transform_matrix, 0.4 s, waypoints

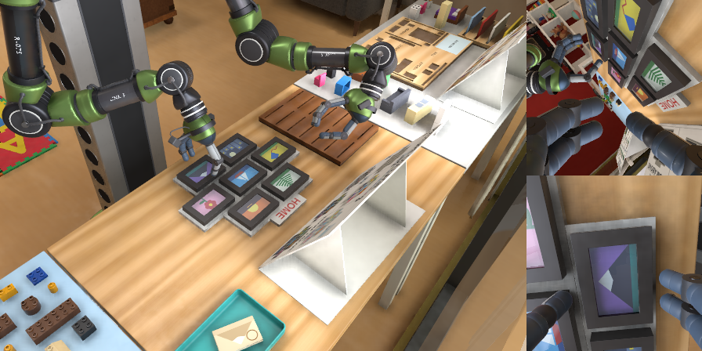R 317 -57 57, -2 -1 -100, -100 4 2, 75, tips 0 -45 144, 12 47 147, -12 47 147. L 523 178 134, -43 -83 -37, 70 -4 -72, 19, tips 0 19 145, 12 -18 147, -12 -17 147. Base. Camera 924 -625 839, -41 57 -71, 79 61 4
right matrix: -0.045 -0.999 -0.025 0.317 -0.999 0.045 -0.005 -0.057 0.007 0.025 -1.000 0.057; gripper: 0.075; thumb: 0.000 -0.045 0.144; index: 0.012 0.047 0.147; middle: -0.012 0.047 0.147
left matrix: -0.579 0.696 -0.426 0.523 0.560 -0.040 -0.827 0.178 -0.592 -0.717 -0.367 0.134; gripper: 0.019; thumb: 0.000 0.019 0.145; index: 0.012 -0.018 0.147; middle: -0.012 -0.017 0.147
base: 0.000 0.000 0.000

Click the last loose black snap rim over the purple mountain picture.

right matrix: -0.158 -0.987 -0.025 0.363 -0.987 0.158 -0.001 -0.101 0.005 0.025 -1.000 0.109; gripper: 0.077; thumb: 0.000 -0.048 0.145; index: 0.012 0.046 0.147
left matrix: -0.579 0.696 -0.426 0.523 0.560 -0.040 -0.827 0.178 -0.593 -0.717 -0.366 0.133
